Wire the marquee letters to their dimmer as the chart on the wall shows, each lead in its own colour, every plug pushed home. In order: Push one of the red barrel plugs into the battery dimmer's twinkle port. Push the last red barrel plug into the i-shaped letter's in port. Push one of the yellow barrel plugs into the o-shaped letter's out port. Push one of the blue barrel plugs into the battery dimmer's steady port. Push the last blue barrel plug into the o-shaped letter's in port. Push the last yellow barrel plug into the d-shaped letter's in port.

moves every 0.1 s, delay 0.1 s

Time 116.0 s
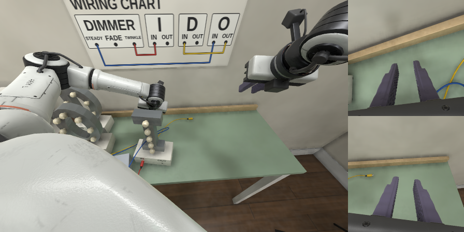C545 R566562346512575566598500483030e601510241 L468624379475584548595530498031e416539333 E535545

L524498505500518496500
L524498505500519496500
L524499504500519496500
L524500503499519495500
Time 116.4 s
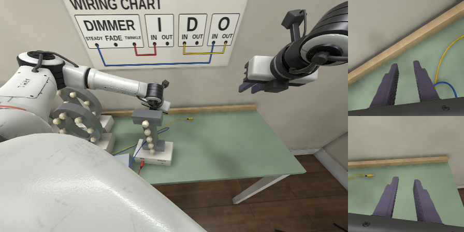C545 R566563346512575566598500483030e601510241 L480623382496585553592524468031e413539332 E535545

L522500503499519496500
L521500503499518496500
L522501503499518496500
L523501503498519496500e498497500
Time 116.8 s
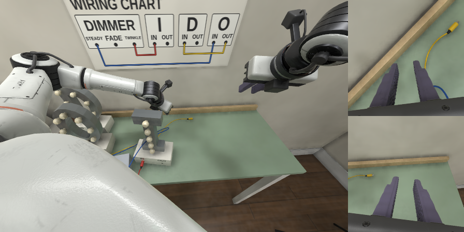C545 R566563346512575566598500483030e601510241 L490623383516585550580518443031e411539331 E535545

L522501503498519496500e501497501
L522501502498519496500e502498502
L522501502497519496500e505499503
L522501503497519497500e508500505
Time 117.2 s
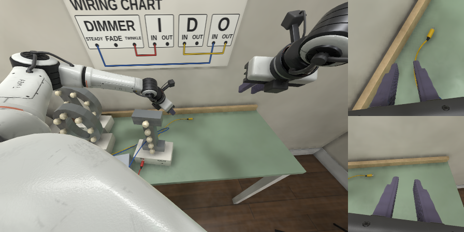C545 R566563346512575566598500483030e601510241 L500624384534585539561512422031e412539331 E535545

Re499501500 L521502502498519497500e511501505
L521503502497519497500
L520504503497519497500
L519507502497519498500
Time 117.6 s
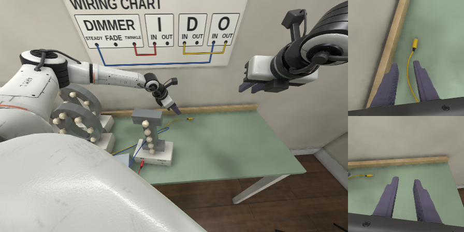C545 R566562346512575566598500483030e601509241 L508624386546585526540506409031e417539333 E535545

L516510501497518498500
L513511501497516498500
L507508500498510499500
hold
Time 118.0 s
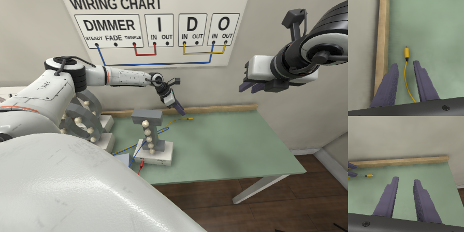C545 R566562346512575566598500483030e601509241 L515629386553584507513500401031e426546337 E535545

hold
L500500500
L501501501
L505507501
